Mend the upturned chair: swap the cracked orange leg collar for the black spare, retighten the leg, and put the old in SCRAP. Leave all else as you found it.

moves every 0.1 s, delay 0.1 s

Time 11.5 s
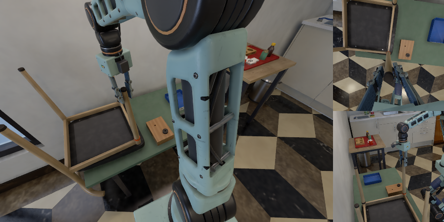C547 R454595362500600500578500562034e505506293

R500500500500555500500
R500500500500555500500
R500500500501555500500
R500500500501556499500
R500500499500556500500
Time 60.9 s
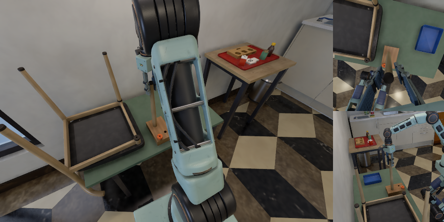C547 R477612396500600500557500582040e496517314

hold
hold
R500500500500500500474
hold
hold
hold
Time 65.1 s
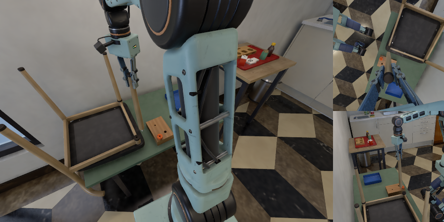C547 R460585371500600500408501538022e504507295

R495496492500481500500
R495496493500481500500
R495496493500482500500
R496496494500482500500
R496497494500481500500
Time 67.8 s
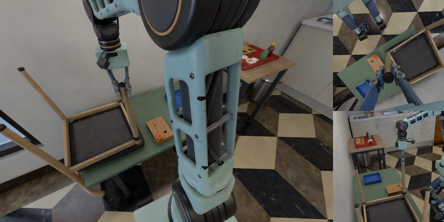C547 R453592364500600500402500479022e504507294

R500504500
R500504500
R501504500
R501505500
R499504501
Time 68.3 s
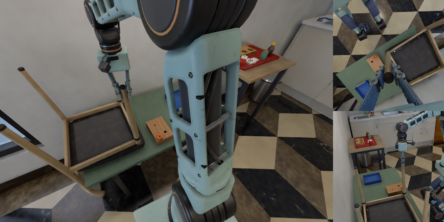C547 R454595363500600499402500479023e504507295

R498499501500500500500
hold
hold
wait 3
R497499502
R497500502501502501500
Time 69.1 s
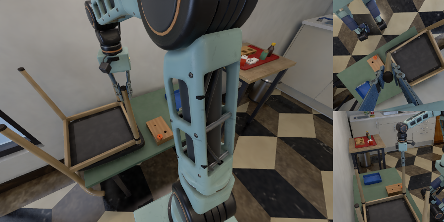C547 R454595363501600499402500479022e504507294

R497500502501514500500
R497500502501528500500
R497500502502541500500
R497500502502551500500
R497500502501554500500
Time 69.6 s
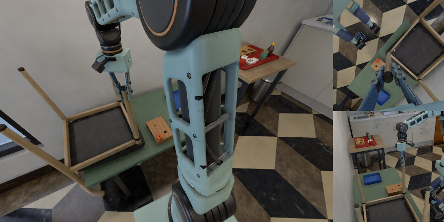C547 R454595363500600499404501527022e503507294

R497500502501556500500
R497500501501557500500
R496500501501555500500
R496500502501556500500
R496500502501556500500
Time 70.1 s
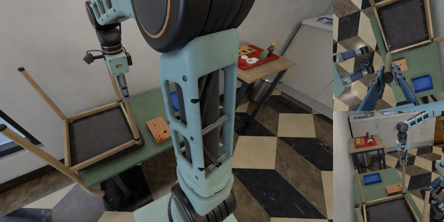C547 R454595363500600499474501597022e501507293

R496500502502556500500
R496500502502556500500
R497500502502556500500
R497500502502556500500
R497500502502556500500
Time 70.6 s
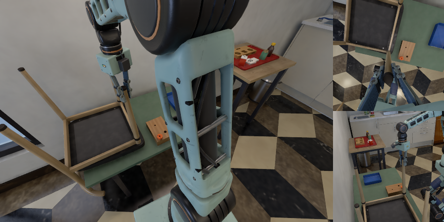C547 R454595363500600498571501571022e500507292

R497500502502556500500
R497500502502556499500
R497500502502556499500
R498500502502555499500
R498500502501555500500
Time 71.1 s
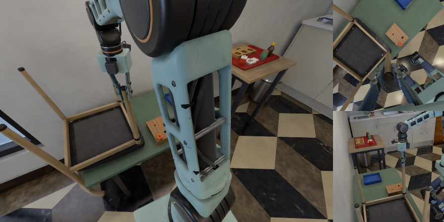C547 R454595363500600499597500474022e499507291

R498500502501556500500
R499500501501556500500
R499500501501557499500
R499500501501556499500
R499500500501556499500
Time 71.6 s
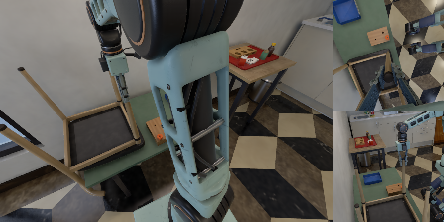C547 R454595363500600499526499403022e498507290

R499500500501554500500
R499500500501546500500
R499500500501535500500
R499500500501520499500
hold
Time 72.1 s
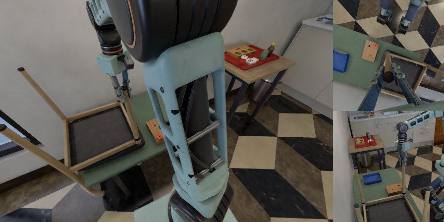C547 R453595363499600499446499416022e496507289

hold
R499500499501500500500
hold
hold
R500499500500500500500
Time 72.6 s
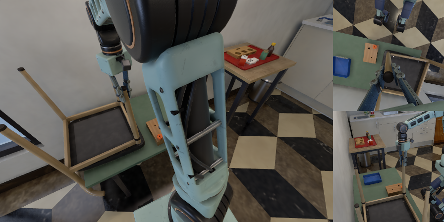C547 R454595363500600499443499418022e497507289

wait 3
R499500499500485500511
R499501499501469500500
R500501499500458500500
R501500500499450500500
R500500501499445500500
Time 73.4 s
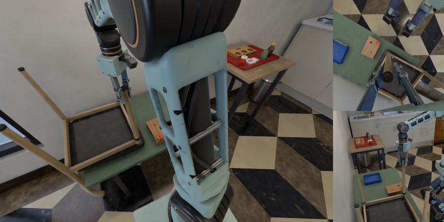C547 R454595363500600500489500401033e498507289

R500500500500444501500
R500500500500445501500
R501500500500445500500
R500500500499445500500
R500500499499446500500
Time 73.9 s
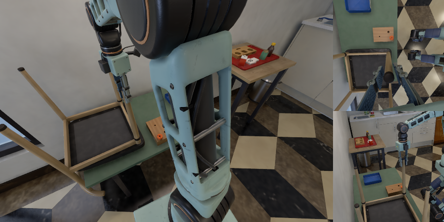C547 R454596363500600500581500441033e499506290

R500500500500445500500
R500500500500445500500
R500500500499444500500
R501500500499444500500
R500500500499445500500
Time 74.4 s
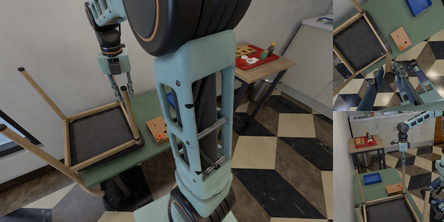C547 R453595362500600500592500540033e501506291

R500499500500445501500
R500500500500445501500
R501500500500445500500
R500500500499444500500
R500500500499445500500
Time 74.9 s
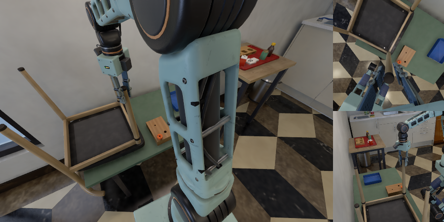C547 R454595362500600500512500599033e502506292

R500500500500444500500
R500500500500444500500
R500500500500444500500
R500500500499445500500
R500499500499446500500
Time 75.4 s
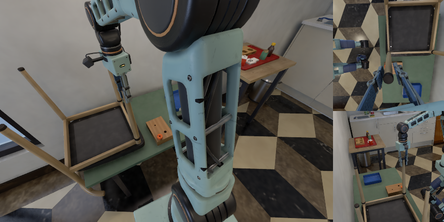C547 R454595362500600500420500560033e504506293

R500500500500447501500
R501500500500454501500
R500500500500467500480
R500500500500494500500
R500500500500521500500
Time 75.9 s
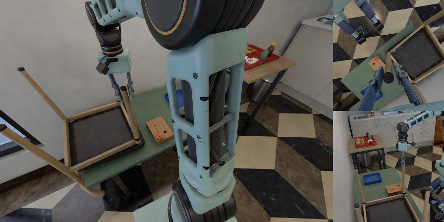C547 R454595362500600500401500486026e505506293

R500500500500540500500
R500500500500551500500
R500500500500555500500
R500500500501555499500
R500500500501555499500
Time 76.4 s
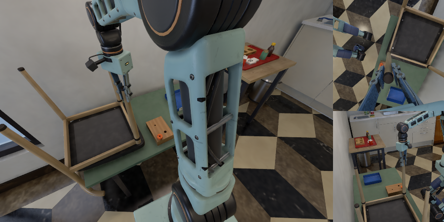C547 R454595363500600500423500564023e504506293

R500500499500555500500
R500500500500555500500
R500500500500556500500
R500500499500556499500
R500500499501556499500
